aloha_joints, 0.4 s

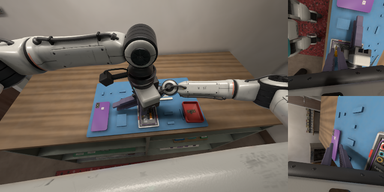R joints 63 37 -94 101 -61 21 -151, 417 81 55, 5 90 -44, -2 -44 -90, 20. L joints 89 9 -85 106 90 -95 -157, 341 -31 132, 0 0 -100, 96 27 0, 10. Torso joints 407. Base. Head -8 54. Camera 142 -10 506, 58 -8 -81, -13 -99 0
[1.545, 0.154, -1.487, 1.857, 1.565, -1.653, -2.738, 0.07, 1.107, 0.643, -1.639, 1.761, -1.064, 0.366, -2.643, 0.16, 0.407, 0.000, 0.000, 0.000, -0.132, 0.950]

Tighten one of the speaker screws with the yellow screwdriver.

[1.548, 0.153, -1.482, 1.857, 1.569, -1.657, -2.713, 0.00, 1.107, 0.643, -1.639, 1.761, -1.064, 0.366, -2.643, 0.16, 0.407, 0.000, 0.000, 0.000, -0.134, 0.949]
